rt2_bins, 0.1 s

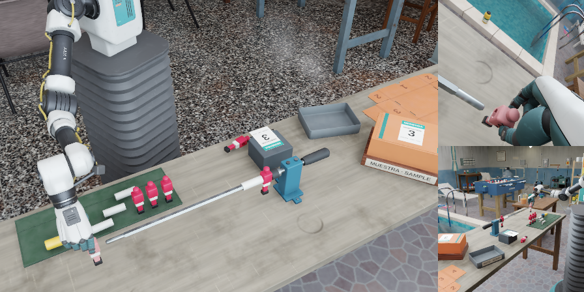R 541 -593 135, -6 3 -100, 92 -38 -6, 11, tips 15 29 125, 15 64 125, 7 45 63, -10 42 56, -22 42 51. Base. Camera 1232 -856 1060, -49 56 -67, 77 64 -2

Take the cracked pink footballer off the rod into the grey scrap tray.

0 128 128 143 126 126 128 255 128 128 128 128 128 128 128 128 128 128 128 128 128 128 128 128 128 128
